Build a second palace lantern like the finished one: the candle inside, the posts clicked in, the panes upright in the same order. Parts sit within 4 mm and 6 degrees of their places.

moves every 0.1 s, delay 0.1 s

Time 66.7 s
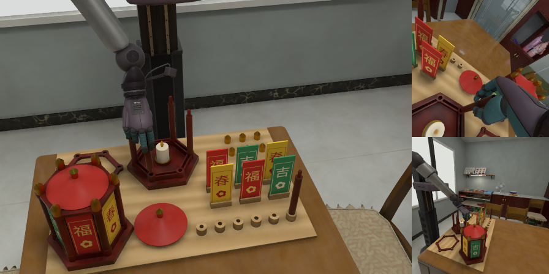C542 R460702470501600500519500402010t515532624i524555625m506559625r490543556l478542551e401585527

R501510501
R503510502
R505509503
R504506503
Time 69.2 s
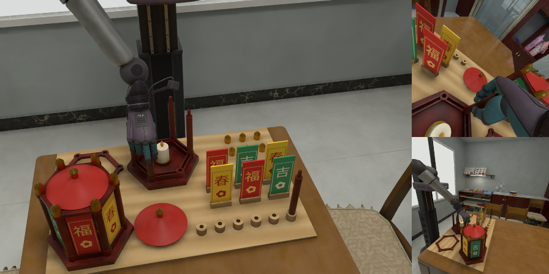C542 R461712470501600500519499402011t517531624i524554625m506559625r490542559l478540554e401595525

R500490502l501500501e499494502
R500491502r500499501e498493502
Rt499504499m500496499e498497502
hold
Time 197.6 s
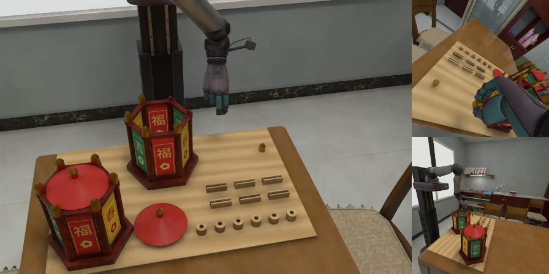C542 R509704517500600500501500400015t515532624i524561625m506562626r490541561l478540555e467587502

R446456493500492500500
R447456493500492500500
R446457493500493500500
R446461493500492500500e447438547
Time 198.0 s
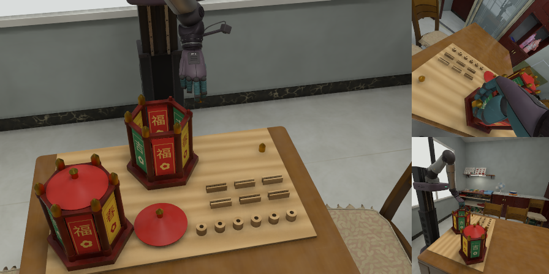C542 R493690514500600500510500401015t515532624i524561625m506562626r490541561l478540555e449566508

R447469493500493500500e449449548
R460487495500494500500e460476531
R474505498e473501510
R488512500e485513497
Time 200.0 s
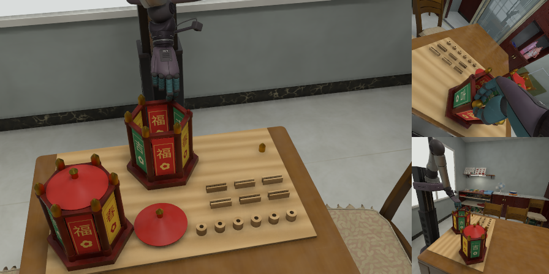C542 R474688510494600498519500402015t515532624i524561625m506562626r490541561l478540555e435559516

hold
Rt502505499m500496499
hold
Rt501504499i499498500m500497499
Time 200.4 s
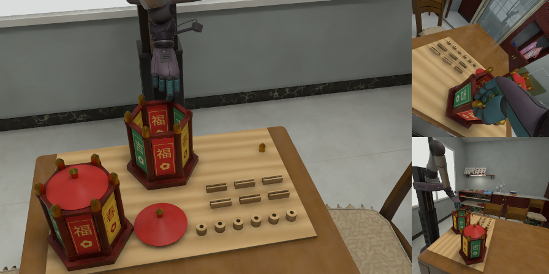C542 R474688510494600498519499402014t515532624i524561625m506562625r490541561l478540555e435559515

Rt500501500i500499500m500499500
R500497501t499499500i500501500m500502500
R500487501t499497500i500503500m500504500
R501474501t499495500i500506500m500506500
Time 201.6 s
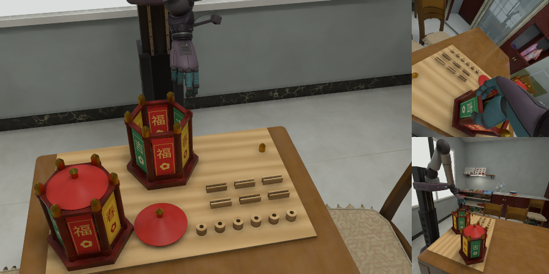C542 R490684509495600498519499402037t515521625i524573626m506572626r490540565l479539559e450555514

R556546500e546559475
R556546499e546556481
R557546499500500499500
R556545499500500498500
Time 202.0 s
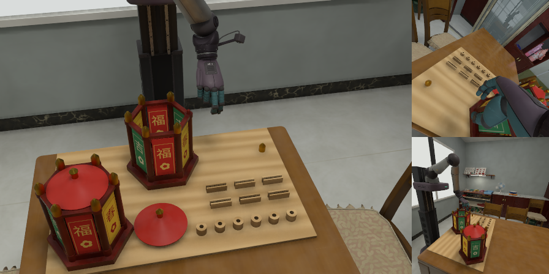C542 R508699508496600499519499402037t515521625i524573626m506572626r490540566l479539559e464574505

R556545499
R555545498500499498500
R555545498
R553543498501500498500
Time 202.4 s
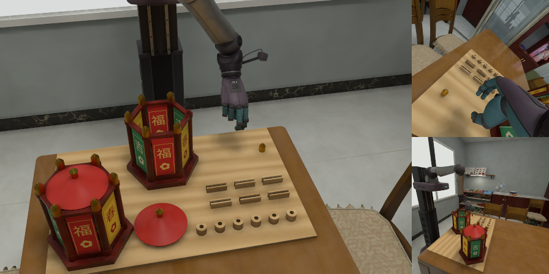C542 R526713508498600499519499402037t515521625i524573626m506572626r490540566l479539559e479590503

R546537499e530541509
R536529499
R522518500500500499500
hold
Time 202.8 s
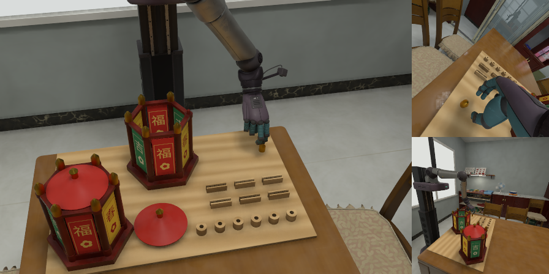C542 R542726507499600500519500402037t515521625i524573626m506572626r490540566l479539559e490603506

hold
hold
hold
hold
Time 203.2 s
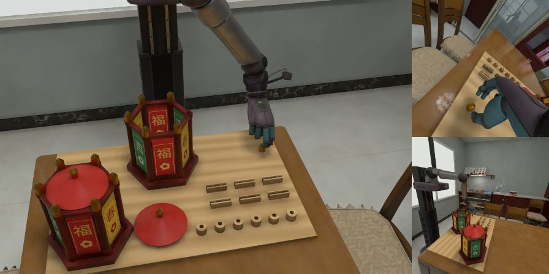C542 R545728507499600500520500402037t515521625i524573626m506572626r490540566l479539559e492606507

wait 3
R498499500
hold
hold
R499508501t500507500i500494500m500494500
R499516502
R499522503500500499500i500494500m500494500
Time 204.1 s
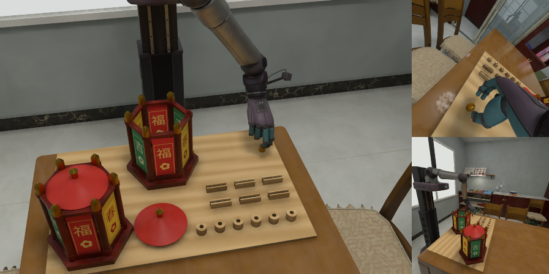C542 R545729507499600500520500402031t515524625i524570626m506569626r490540566l479539559e492606507

R499522502t500506500i500494500m500494500
R499516502t500505500i500494500m500494500
R499509501t500505500i500494500m500494500
Rt500506500i500494500m500494500
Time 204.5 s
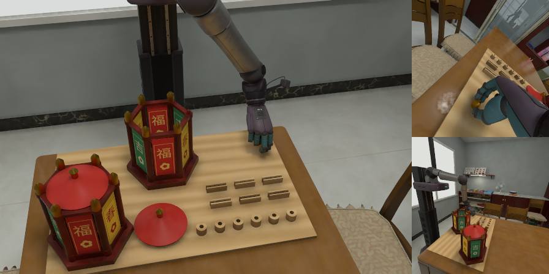C542 R545736507500600500520500402017t515531625i524563626m506562626r490540566l479539559e493612508

Rt500504499i499498499m500499499
Rt501506498i499498499m500499499r500500498l500500498
R499498501r500500497
R499488501m500498499l500500497
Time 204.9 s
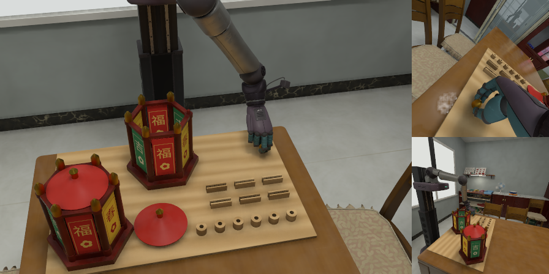C542 R545736507500600500520500402015t515532625i524562626m506561626r490540565l479539558e493613508

R498475501r500501497
R490460498
R479451496e477456488
R465448493t500504499l500501499e466452488
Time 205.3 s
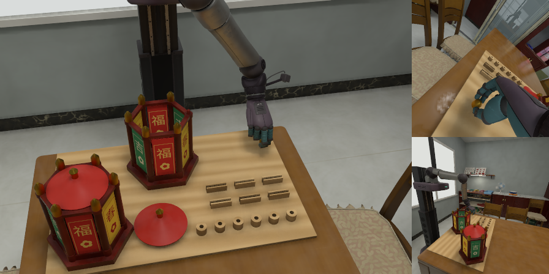C542 R544729507500600500520500402015t515532625i524562626m506561625r490541562l478539556e492607507

R455450491e458451489
R449452490e453451492
R446454489
R444454489
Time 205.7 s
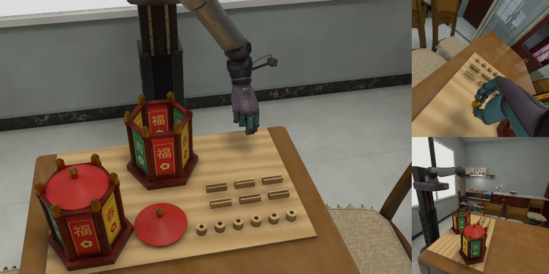C542 R530713504500600500520500402015t515532625i524562626m506561625r490541561l478540555e480592504

R444454489
R444455489
R445455489e449446517
R444455490
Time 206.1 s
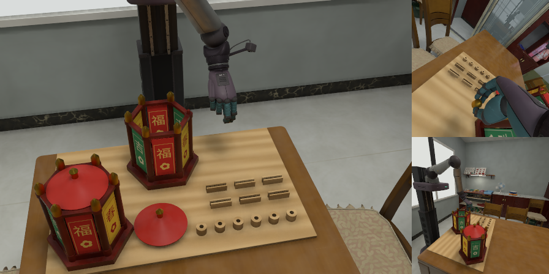C542 R513699500501600500520500402015t515532625i524562626m506561625r490541561l478540555e465575505

R444455490
R444455490
R448459490
R460478493
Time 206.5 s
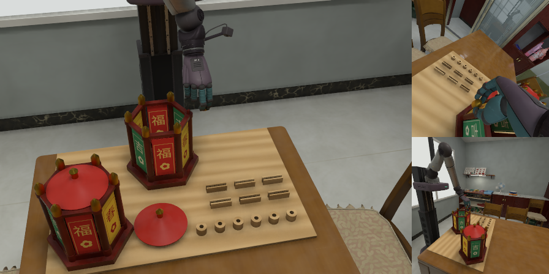C542 R496684496500600500520500402015t515532625i524562626m506561625r490541561l478540555e449557513

R474498496e477497508
R487508498
hold
R498503500
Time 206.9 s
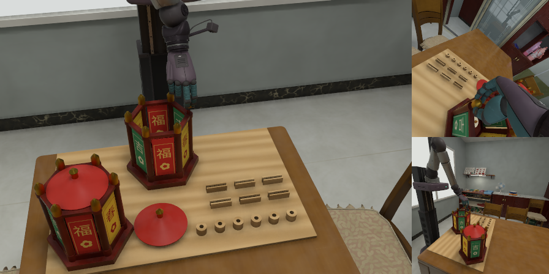C542 R487682494500600500520500402015t515532625i524562626m506561625r490541561l478540555e440552518

hold
hold
hold
hold
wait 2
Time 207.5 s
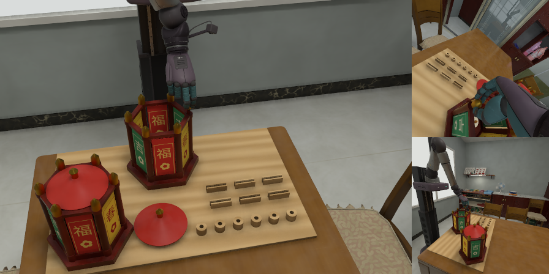C542 R487683494500600500520500402015t515532625i524562626m506561625r490541561l478540555e440553518

R500500501
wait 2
R500504501499500500500
R500509501498500499500
R500514501
R499516501498500499500
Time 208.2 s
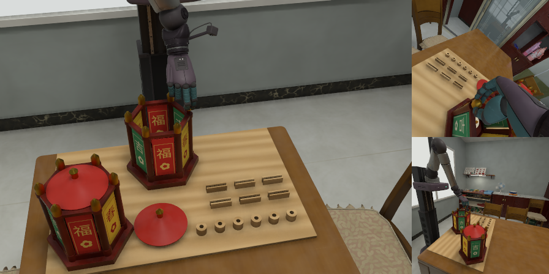C542 R488685494501600499520499402015t515532625i524562626m506561625r490541561l478540555e439554517

R499512501
hold
R500502501
hold
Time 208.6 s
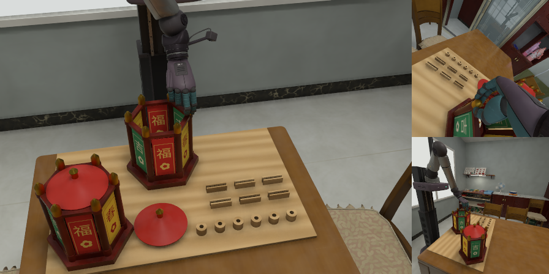C542 R487688494501600497520497402015t515532624i524562626m506561625r490541561l478540555e438560514

hold
R500500501t500503499m500499499
R500497501t500501500i500499500m500499500
R500487501t500499500i500501500m500501500
R500474500t500497500i500504500m500503500
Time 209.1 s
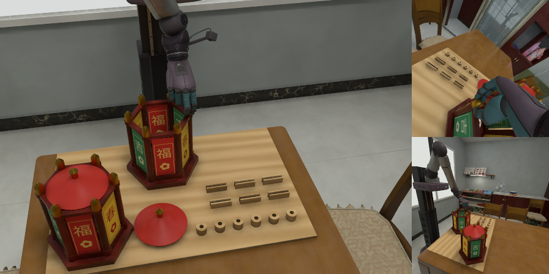C542 R487688494501600498520497402016t514531625i524562626m506561626r490541561l478540555e438560514

R501458496t500495500i500506500m500505500
R503451490t501489500i500511500m500511500r500500502l500500502e511447534
R509468474t501492500i500508500l501499503e515467520
R515495458501500500500e518496498
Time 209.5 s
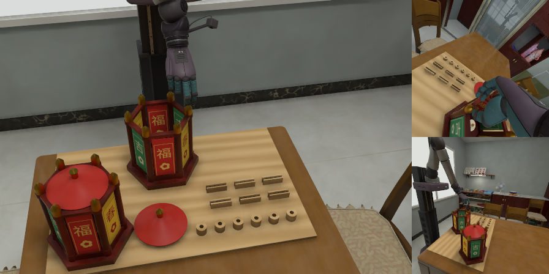C542 R488676492501600497520497402031t515524625i524571626m506569625r490541562l478540556e440548520

R519519445r500500502l501499502e521521479
R519531440r500500502e522533472
R515535439l500500501e520539471
R508537440500500501500r500500501l500500501e518541473
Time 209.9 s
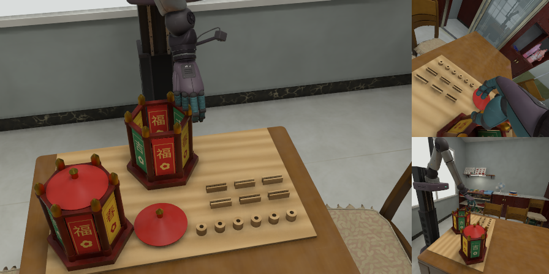C542 R494681475501600499519499402037t515521624i524573626m506573625r490541565l479539559e446550518

R499538441i500499500r500499501
R489540443
R478540446500500500500
R468539449
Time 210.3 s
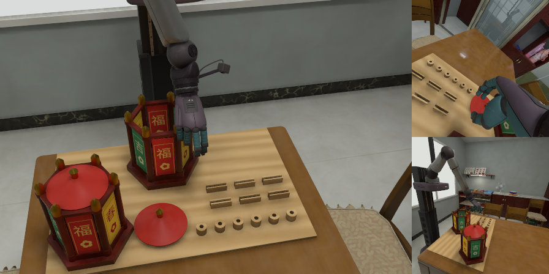C542 R494693456500600499520499402037t515521624i524573626m506573625r490540566l479539560e451563510

R459538453500500500500
R453537457
R450536459
R452535462500500500500
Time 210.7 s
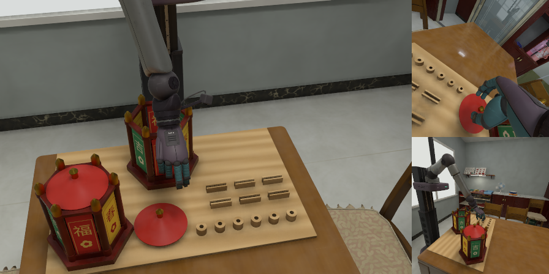C542 R482706441500600500520500402037t515521624i524572626m506573625r490540566l479539560e448576505

R463534472
R477532483
R488523493
hold
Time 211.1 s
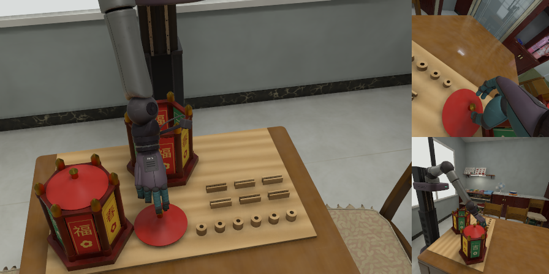C542 R471717432500600501520500402037t515521624i524572626m506573625r490540566l479539560e443590504

hold
hold
hold
R500508501t500505500i500493500m500495500
R500516501
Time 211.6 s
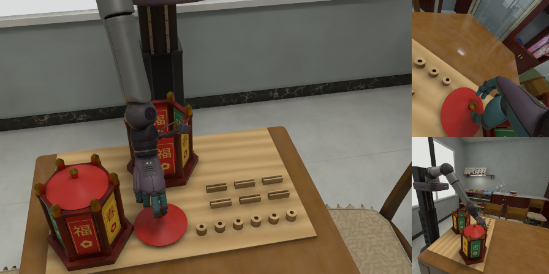C542 R470719432500600500520500402037t515521624i524572626m506573625r490540566l479539560e442594504

R500523501t500505500i500493500m500495500
R500523501500500501500t500505500i500493500m500495500
R500517501t500504500i500493500m500495500
Rt500504500i500493500m500495500
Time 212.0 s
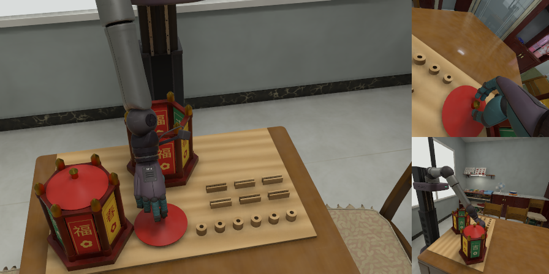C542 R470725431500600500520500402024t515526624i524564626m506567625r490540566l479539560e442599503

Rt500504500i500493499m500495500
Rt500505500i500493500m500495500
Rt499505500i499496500m500494500
Rt499500500i499499500m500494500
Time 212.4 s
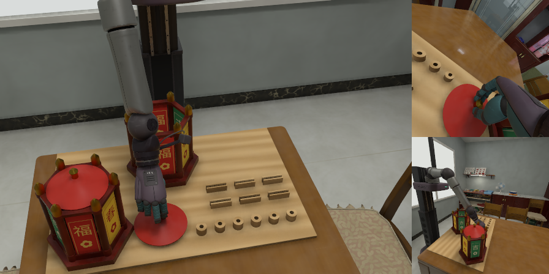C542 R470727431499600500520500402013t516531625i525556626m506561626r490540566l479539560e443602503

Ri499500499m500494500
Rt500505499i499495498m500499499
Rt501511497i499493498m500499498r500501498l500500498
R500497501r500500497l501500497
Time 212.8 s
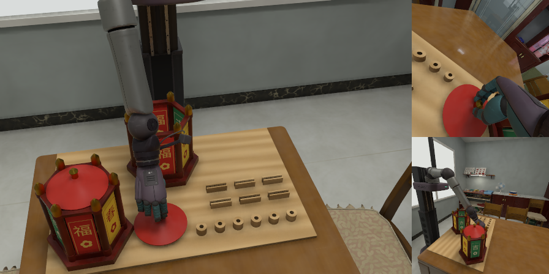C542 R470727431499600500520500402011t515530625i524556626m506556626r490540566l479539560e443602503

R500487501t501509498m500498499
R500473500m500497499r500500497l501501497
R500453500r500500497
R500438501l500500498
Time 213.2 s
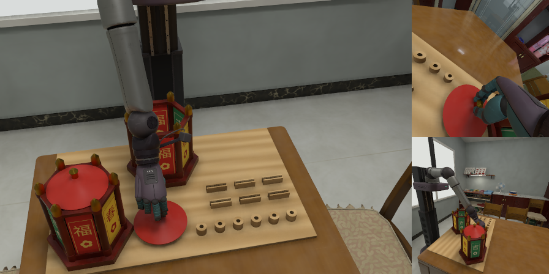C542 R470724431499600500520500402008t514533625i524555626m506558625r490540563l479539557e443599503

R500428501t502509497i499494498m500496498r500500497l500500498
R500425502t502510497i498493498l500500498
R499424502r500501497l500501498
R499424502l500501498
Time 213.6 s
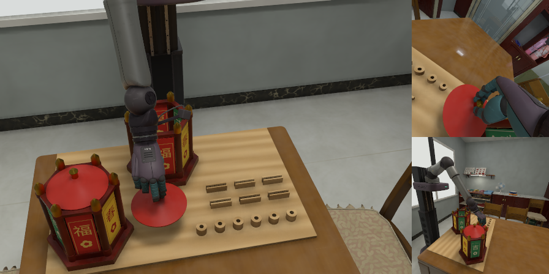C542 R470704431499600500520500402008t515533624i525555626m507557625r490540559l479540554e445579505

R499424503m499496498
R499426508r500501499
R499437525l500501499
R498452544
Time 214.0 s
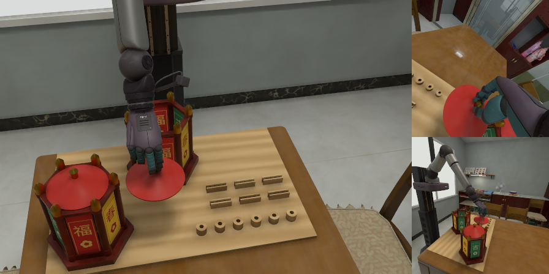C542 R470681432499600500520500402008t515533624i524555626m506557625r490541557l478541552e451559512

R496469561r499501499
R496480570e466466534
R496487574e461473533
R497490575e462477533
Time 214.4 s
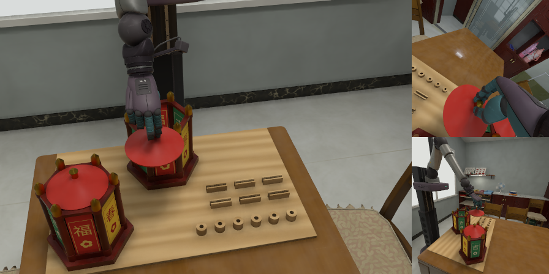C542 R469668448499600500519500402008t515533624i524555626m506557625r490542556l478542551e446544523

R497491576
R497491576
R497493575
R497498570
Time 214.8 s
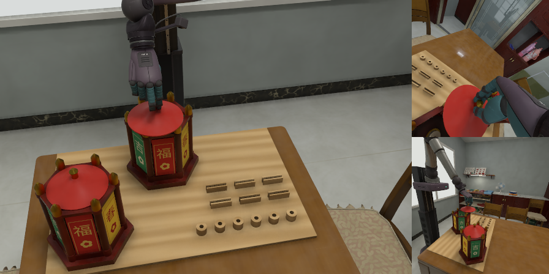C542 R468665471499600500519500402008t515533624i524555626m506557625r490542556l478542551e434537533

R498510551
R499520530
R499520513
R500513505
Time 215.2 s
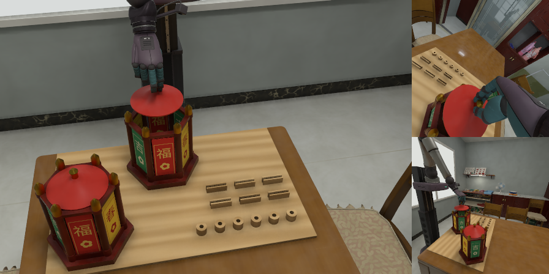C542 R467667489499600500520500402008t515533624i524555626m506557625r490542556l478542551e427536538

hold
hold
hold
hold
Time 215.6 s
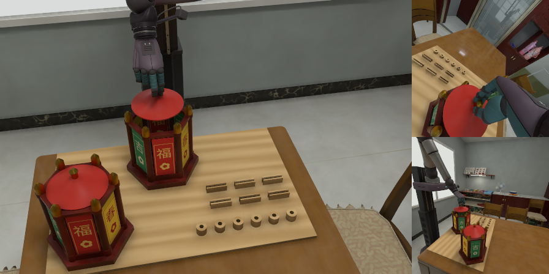C542 R467670490499600500520500402008t515533624i524555626m506557625r490542556l478542551e425539536

R500504500499500499500
R500508500497500499500
R500512500e482521492
R500515501e484523490
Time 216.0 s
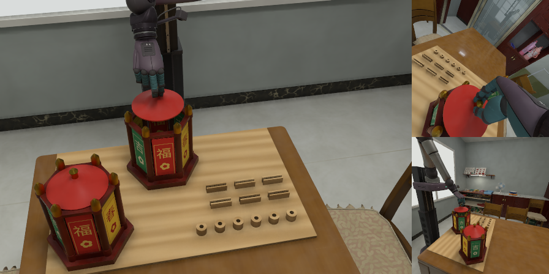C542 R467671490500600499520499402008t515533624i524555626m506557625r490542556l478542551e423541535

R500517501e487522488
R500517501e491521488
R500517501e493520488
R500516501e494519489
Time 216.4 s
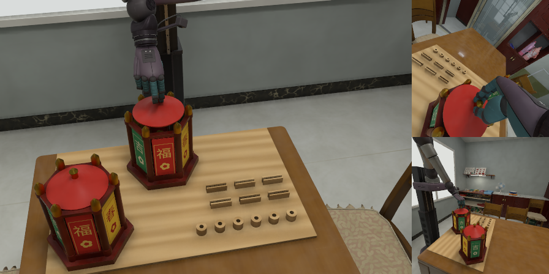C542 R467677490500600498520498402008t515533624i524555626m506557625r490542556l478542551e419548531

R500511501e496514493
Re498508496
hold
hold
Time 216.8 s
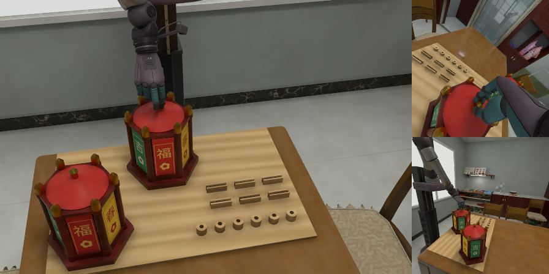C542 R467681490500600498520498402008t515533624i524554626m506557625r490542556l478542551e417553529

hold
Rt501505499i499496499m500499500
Rt500501500i500499500m500499500
R499499501t500498500i500502500m500502500
R499497501t500496500i500505500m500504500
R500488502t500490500i500514499m500511500r500499502l500499501
R500477503t501479499i500529498m500522500r501497503l500500503
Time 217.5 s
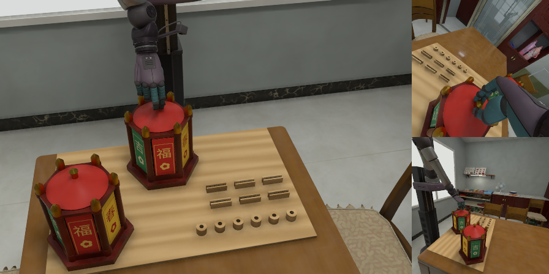C542 R467681490500600498520498402014t514530625i524558627m506560625r490542556l478542551e417553529

R499465509t501485500i499521499m500518500r500499506l500499503
R497457517t500492499i499511499r500499504l501498506
R495456527t500499500r500500503
R493460535i500499500r500500502l500500503
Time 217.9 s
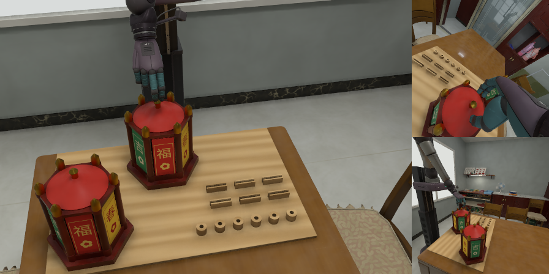C542 R466670492500600497520497402051t515514624i523580625m506579625r490540562l478540556e420543535

R494468536r500500502l500500502
R494476532r500500502
R496485522r500500502
Rr500500502
